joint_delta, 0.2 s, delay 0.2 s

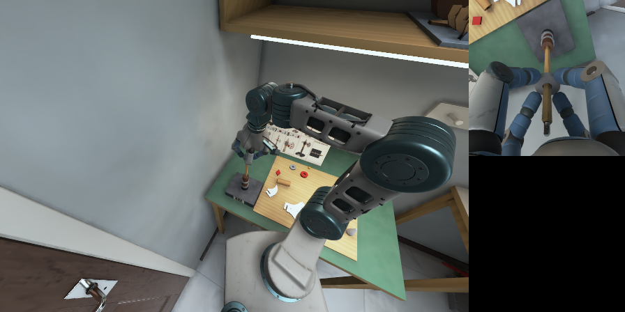R joints 41 -86 -9 111 4 70 -42, 419 108 296, 11 8 -99, 12 99 9, 31, tips 0 -25 158, 26 0 158, 0 25 157, -24 0 157. Torso joints 583. Base. Camera 17 163 771, 64 0 -77, 0 -100 0

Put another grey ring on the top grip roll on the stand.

R633342440686519195518496t500502499i495499498m500498499r502499499 B500500500
